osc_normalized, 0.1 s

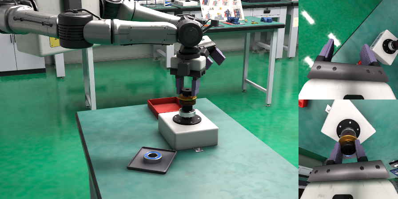R 660 0 158, 0 0 -100, 95 32 0, 36. L 582 251 187, 79 2 -61, 3 -100 0, 72. Base. Camera 1361 -900 521, -65 68 -33, 73 69 -2

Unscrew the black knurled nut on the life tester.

[-0.003, 0.000, 0.001, 0.004, -0.006, 0.324, 0.44, 0.000, 0.000, 0.000, 0.000, 0.000, 0.000, -0.53, 0.000, 0.000, 0.000]
